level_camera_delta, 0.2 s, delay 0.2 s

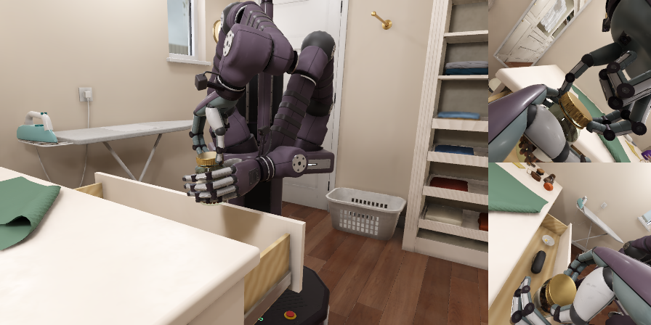R -73 149 733, 2 100 6, -64 -3 77, 52, tips 20 7 140, 22 75 141, 5 73 140, -10 37 57, -23 36 52. L -110 197 736, -99 12 8, 8 0 100, 95, tips 15 13 139, 21 -97 141, 4 -97 140, -13 -97 136, -28 -100 121. Camera 1134, 0 22 97, 100 -1 0

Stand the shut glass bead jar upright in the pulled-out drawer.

R500499500496489501485t497524497i499484496m500490497r500500500l500500500 L539500497500500500501t500500500i500499500m500500500r500500500l500500500
